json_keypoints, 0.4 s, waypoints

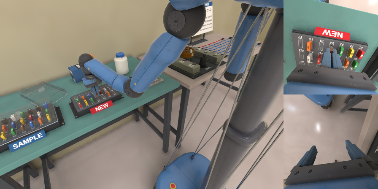R 211 -555 47, 0 0 -100, 97 24 0, 94. L 553 412 88, 0 0 -100, 1 100 0, 8. Base. Camera -234 568 614, 68 -42 -60, -56 -82 -6
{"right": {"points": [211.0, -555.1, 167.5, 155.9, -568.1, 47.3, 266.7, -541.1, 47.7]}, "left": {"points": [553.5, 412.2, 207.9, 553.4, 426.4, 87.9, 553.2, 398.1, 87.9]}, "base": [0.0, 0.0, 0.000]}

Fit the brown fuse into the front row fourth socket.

{"right": {"points": [211.1, -554.9, 167.5, 156.0, -568.0, 47.4, 266.8, -541.0, 47.7]}, "left": {"points": [553.5, 412.3, 204.2, 553.5, 422.6, 84.3, 553.4, 402.2, 84.2]}, "base": [0.1, 0.0, 0.000]}
